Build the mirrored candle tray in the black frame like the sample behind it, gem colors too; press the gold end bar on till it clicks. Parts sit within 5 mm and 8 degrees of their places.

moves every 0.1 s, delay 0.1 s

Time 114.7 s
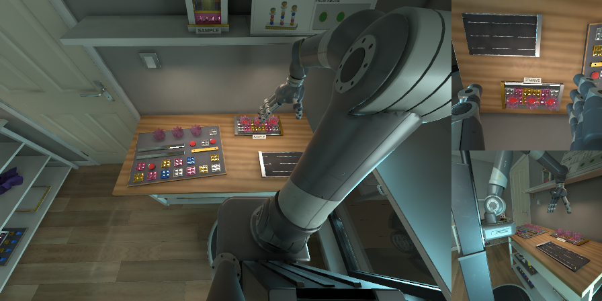C558 R567631382500600500400500500152t500408676i530590678m500590678r470590678e552524292

hold
Ri500503499r500503499
Ri500513494r500513494
Ri500520490r500520490
Ri500527483r500527483
Ri500521485r500521485
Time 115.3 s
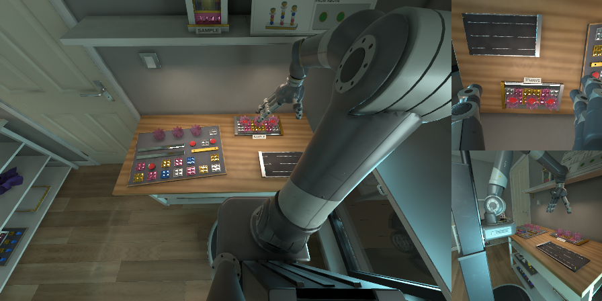C558 R567631382500600500400500500152t500407676i530610668m500590678r470610668e552524292

Ri500514489r500514489
Ri500507494r500507494
hold
Rt500501500m500499500
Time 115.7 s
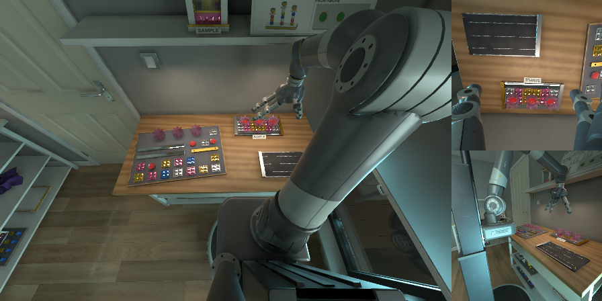C558 R567631382500600500400500500152t500407676i530624657m500590678r470624657e552524292

R500503500500502500500t500509500m500491500
R501509500500505500500t500512500m500488500
R501516500500508500500t500511499m500489499
R501522500500511500500t500509499m500490499
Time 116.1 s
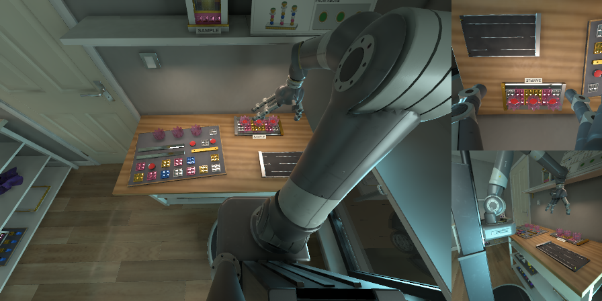C558 R568635382500600500400500507136t500419676i530625657m500578678r470625657e552525294

R502528501500514500500t500507500m500489500
R502531501500516500500t500507500m500488500
R503533500500517500500t500507500m500488500
R503532501501517500500t500507500m500488500
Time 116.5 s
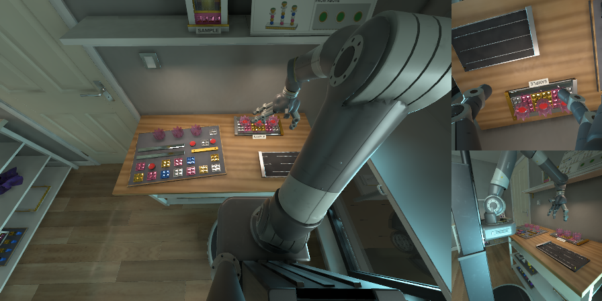C558 R569648383500600499405500531113t500427676i530625657m500564678r470625657e554527300

R502533501501516500500t500508500m500488500
R502533500500516500500t500508499m500488500
R502530500500515500500t500509500m500488500
R502525500501513500500t500509500m500488500
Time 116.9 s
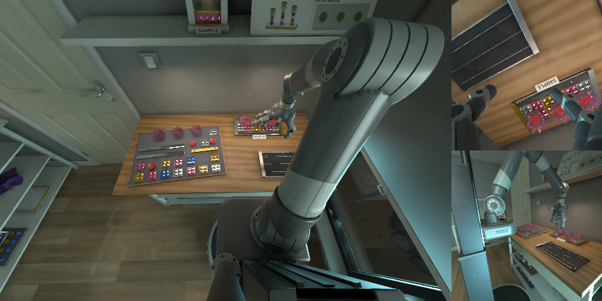C558 R570663383500600499416500554090t500436676i530625657m500549678r470625657e556531308

R501520500501511500500t500510500m500495500
R501514500500508500500t500510500m500495500
R501508500500504500500t500510500m500496500
Rt500510500
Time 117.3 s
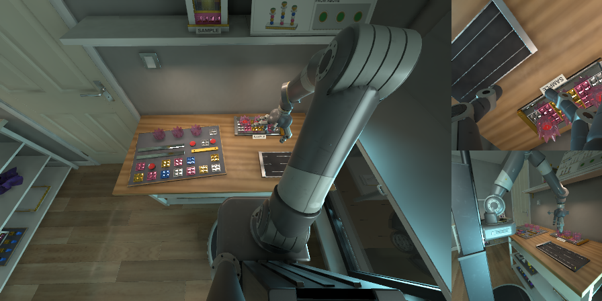C558 R570670383500600500423500564072t500447676i530625657m500542678r470625657e556534312

R500500500t500511500
Rt500504499i500499501m500491498r500499501
Rt500501500i500501500m500499500r500501500
Rt500505499i500500501m500495499r500500501
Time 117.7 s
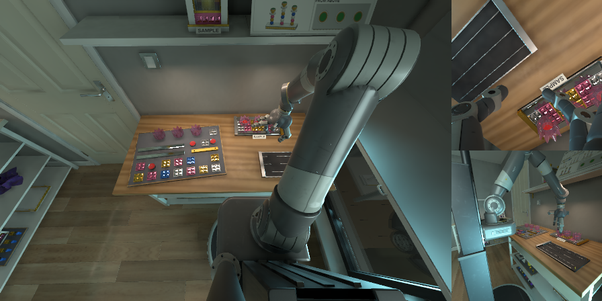C558 R570670383500600500423500564058t500454676i530625657m500536677r470625657e556534312

Rt500504500i500499500m500504501r500499500 B500500504
Ri500499500r500499500 B501500515
Ri500501499r500501499 B503500530
R498500500 B504500543
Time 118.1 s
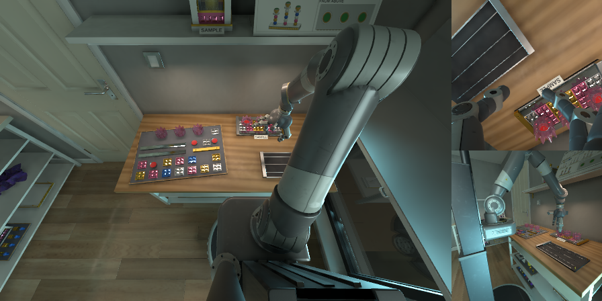C558 R570670383499600500423500564058t500458676i530624657m500539678r470624657e556534312

B504500554
B505500562
R499500500 B505500568
B506500571
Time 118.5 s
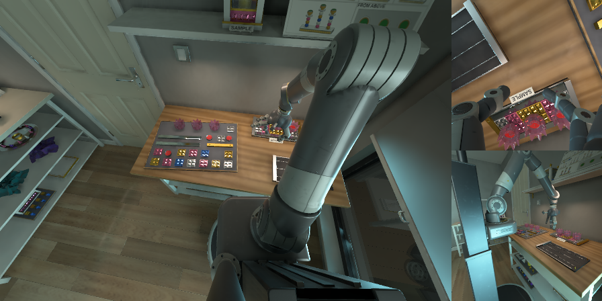C558 R570670383500600500423500564058t500458676i530625657m500539678r470625657e556534312

B506500571
B505500567
B504500559
B504500549
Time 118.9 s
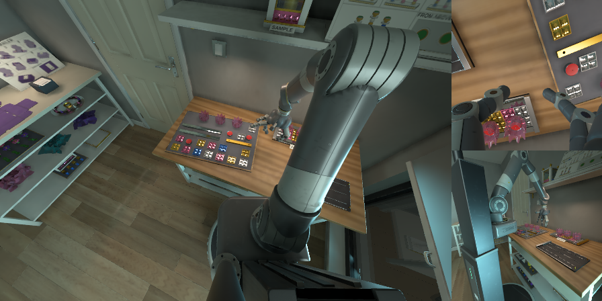C558 R570670383500600500423500564058t500458676i530625657m500539678r470625657e556534312

B504500538
R501500500 B502500525
B501500511
R502499499
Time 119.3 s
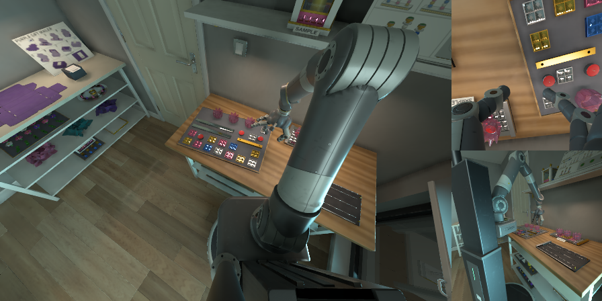C558 R570670383500600500423500564058t500458676i530625657m500539678r470625657e556534312

hold
hold
hold
R500502503500504500500
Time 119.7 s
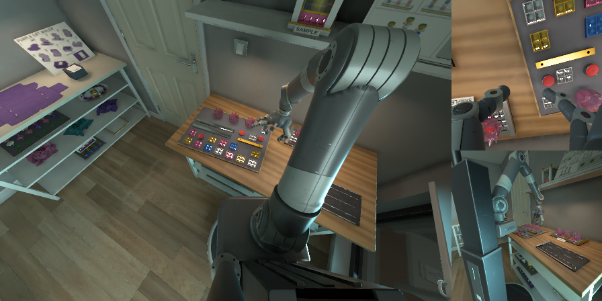C558 R570670383500600500423500564058t500458676i530625657m500539678r470625657e556534312

R500504508500508500500
R500506513500512500500
R500507515500516500500
R500508518500519500500
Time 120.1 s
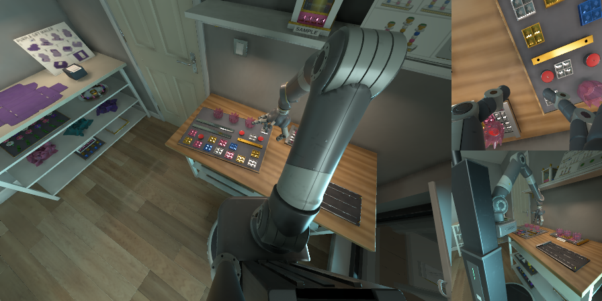C558 R570672388500600500436500577058t500458676i530625657m500539678r470625657e556536317

R499510521500521500500
R499511522500522500500
R499511521501521500500
R500510521501521499500
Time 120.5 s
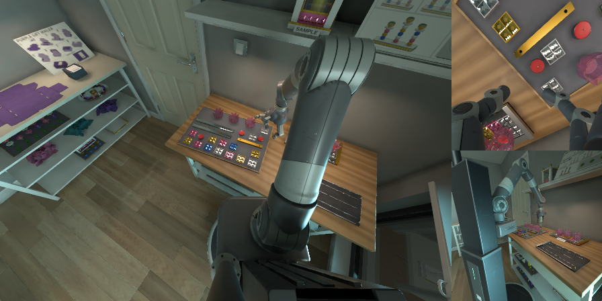C558 R570677398499600500465500594058t500458676i530625657m500539678r470625657e554543326

R500510521501522499500
R499510522501522500500
R500510521500522500500
R500510521500521500500
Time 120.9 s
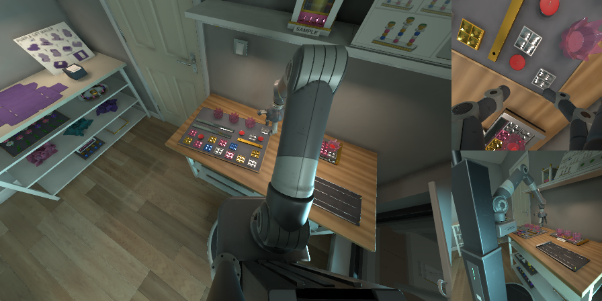C558 R570681407500600499499501600058t500458676i530625657m500539678r470625657e550550334

R499511521501520500500
R499510517501519500500
R500510513501516500500
R500509509501511500500
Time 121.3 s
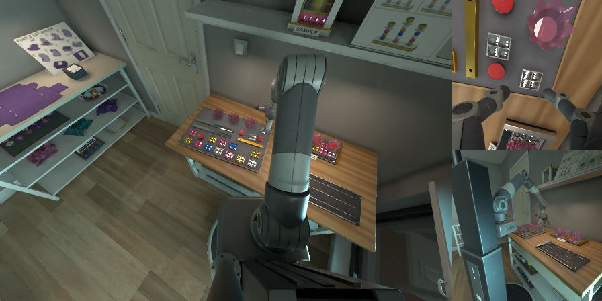C558 R569686415500600500528500596058t500458676i530625657m500539678r470625657e548557340

R500507504500507500500
R501503501500504499500
hold
hold
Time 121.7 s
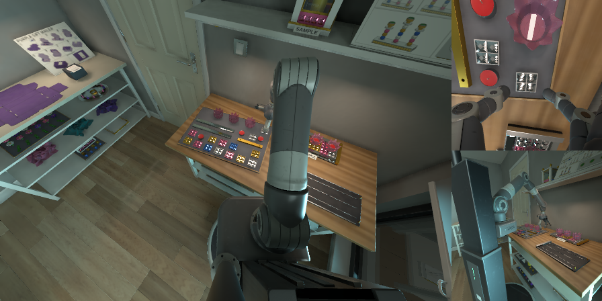C558 R570688416500600500535500594058t500458676i530625657m500539678r470625657e547559342

hold
R499508500501500501500
R499516500
R500518499500501500500
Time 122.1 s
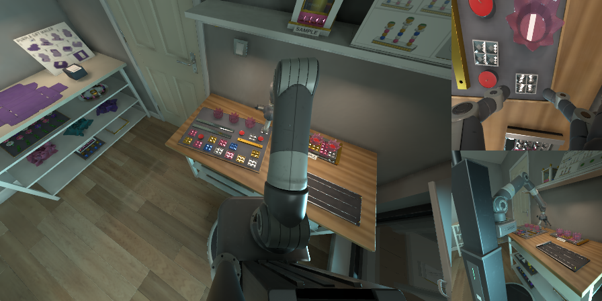C558 R569692416500600500535500594058t500458676i530625657m500539678r470625657e548560343

R500515500
R499509499
hold
hold
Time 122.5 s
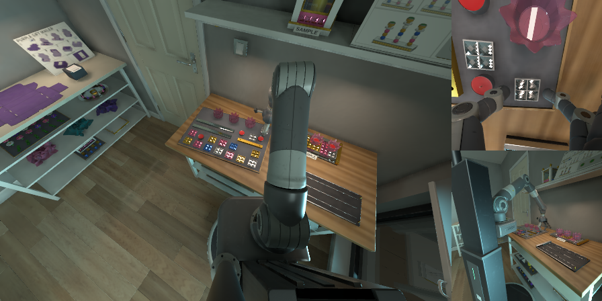C558 R569696416500600500536500593058t500458676i530625657m500539678r470625657e548563344

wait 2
R501501500
R500504500
R500506500
R500506500
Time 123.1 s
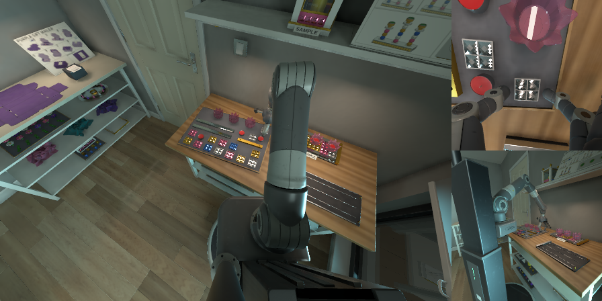C558 R569697416500600500536500593058t500458676i530625657m500539678r470625657e548563345

R500505500
R500500500
hold
hold
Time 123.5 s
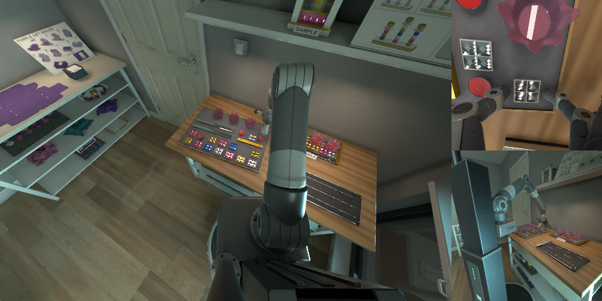C558 R569698416500600500536500593058t500458676i530625657m500539678r470625657e548563345

R500500499
hold
hold
Rt500505500m500495500
hold
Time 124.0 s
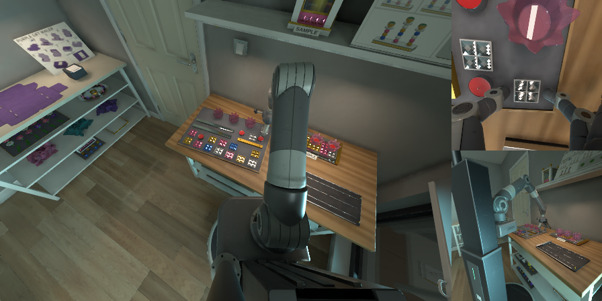C558 R569698416500600501536499593058t500458676i530625657m500540678r470625657e548563345

Rt500505500m500495500
Rt500505500m500495500
Rt500505500m500495500
Rt500505500m500495500
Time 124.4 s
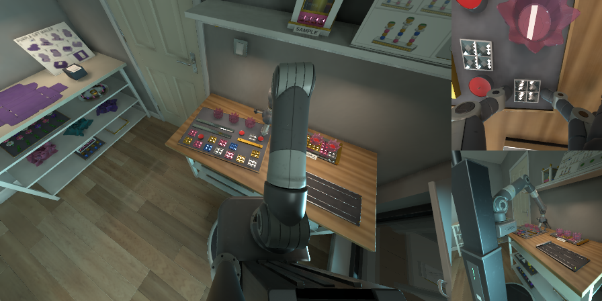C558 R569697416500600500536500593047t500463676i530625657m500534678r470625657e548563345

Rt500501500m500499500
Rt500504499i500498502m500493498r500498502
Rt500508498i500494505m500486496r500494505
Rt500512497i500493506m500481495r500493506
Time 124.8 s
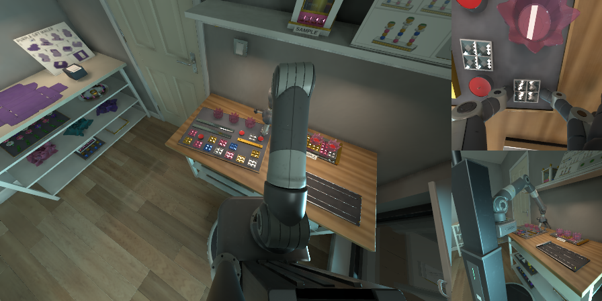C558 R569697416500600500536500593043t500465676i530623659m500532678r470623659e548563345

R500497500i500492506m500483495r500492506
R500489500500499500500t500513497i500492506m500483495r500492506
R502482497500497500500i500492506r500492506
R506480489500493500500i500492505r500492505
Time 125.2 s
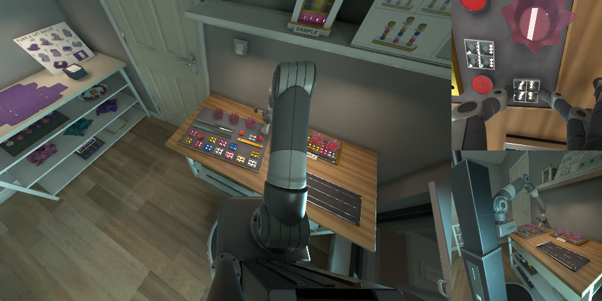C558 R570693416500600500534500594042t500466676i530613666m500531678r470613666e548561343

R511482480500489500500i500492505r500492505
R517486471500486500500i500492505r500492505
R521491464500484500500i500492505r500492505
R523495460499483500500i500492504r500492504
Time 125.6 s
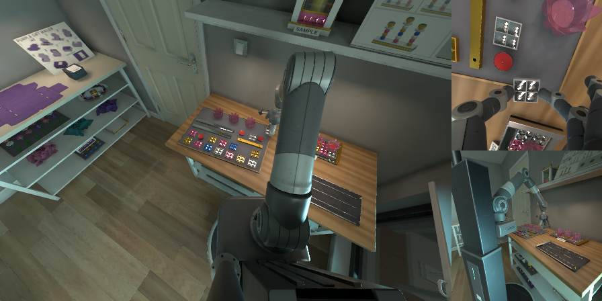C558 R577687403500600501514499599042t500466676i530603672m500531678r470603672e553551334

R523498459499483500500i500493503r500493503
R524499459499483500500
R523499459499483500500i500497502r500497502
R523500459499483500500
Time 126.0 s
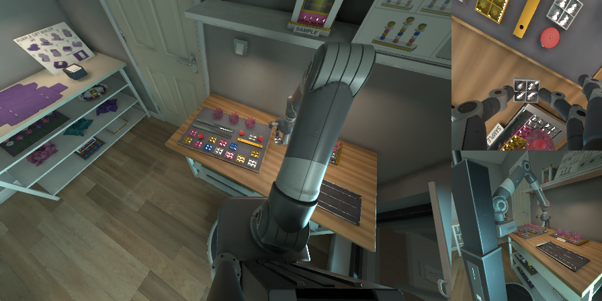C558 R587686385500600500487500599042t500466676i530596675m500531678r470596675e561543324

R523500459499483500500
R524500460500483500500
R524500459500483500500
R523500459499482500500
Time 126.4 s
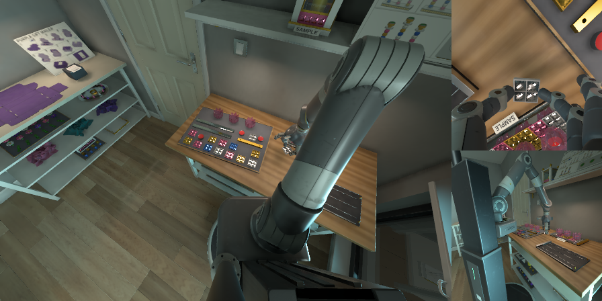C558 R598687367500600501460499592042t500466676i530595677m500531678r470595677e570538314

R523500459499483500500
R523500460499483500500
R524500459499483500500
R523500459499483500500
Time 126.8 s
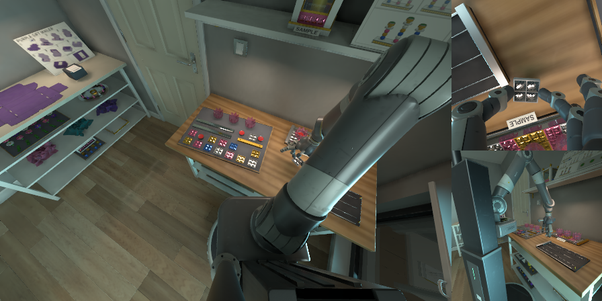C558 R608687349500600500437500578042t500466676i530595677m500531678r470595677e577535304

R523500459499483500500
R523500460500483500500
R522501462500484500500
R518503468500486500500
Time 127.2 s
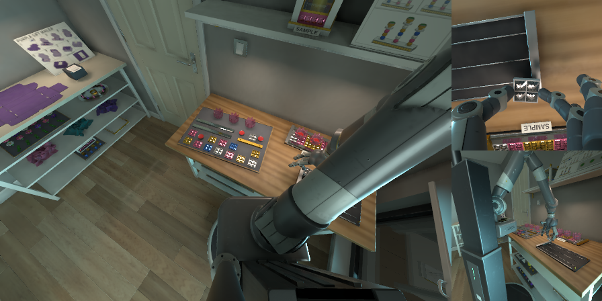C558 R619687331500600500419500558042t500466676i530595677m500531678r470595677e583533293

R513507477499489500500
R508511486499493499500
R504510494500497499500
R501505498500499500500
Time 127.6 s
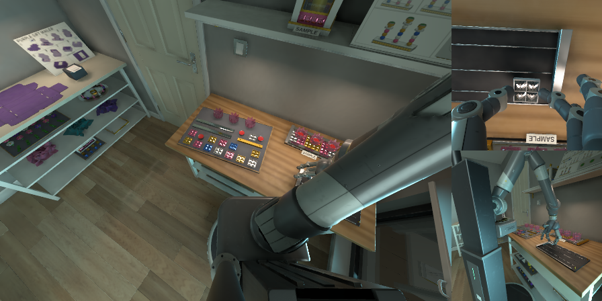C558 R623691324500600500412500548042t500466676i530595677m500531678r470595677e588535291

hold
hold
R499507501
R499513501500499500500
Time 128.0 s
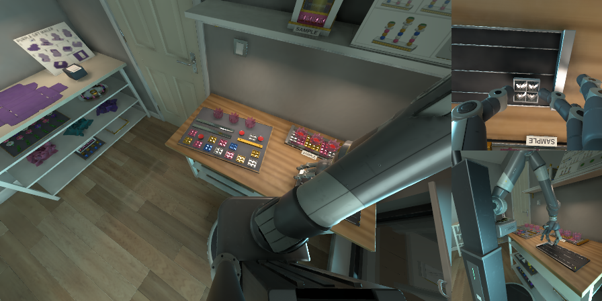C558 R623692324500600500412500548042t500466676i530595677m500531678r470595677e589536292

R500513501
R500509500
R499506500
R500504500
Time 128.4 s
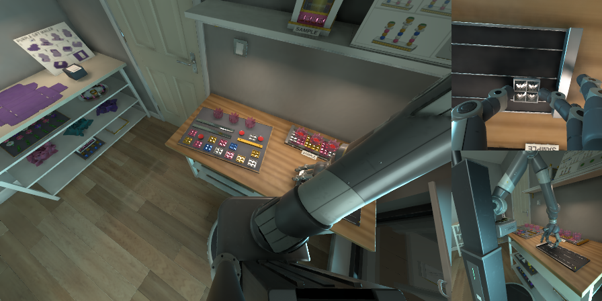C558 R622697324500600500412500547042t500466676i530595677m500531678r470595677e592539294

hold
hold
hold
R500500500501500501500t500509498m500487497
R500499500502500502500t500503499m500496499
